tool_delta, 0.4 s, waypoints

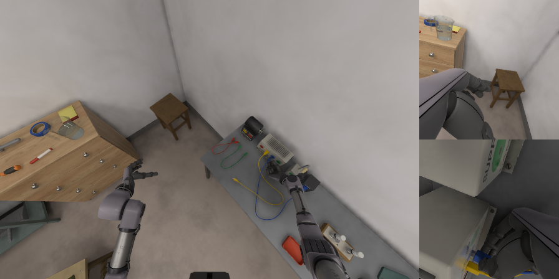R 402 894 261, -35 1 94, 1 100 0, 6, tips 15 33 125, 21 55 125, 5 53 126, -12 43 55, -28 40 51. L -299 666 160, 53 67 52, 80 -21 -56, 96, tips 15 12 123, 26 -105 124, 5 -106 125, -16 -106 122, -40 -102 103. Base. Head 0 65. Camera 938, 0 91 42, 100 0 0

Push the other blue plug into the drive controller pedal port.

R505499500501500497494t506539480i498481491m500484489r500499501l500500501 L501501501500500500500t500500500m500500500 B500500500 E500500
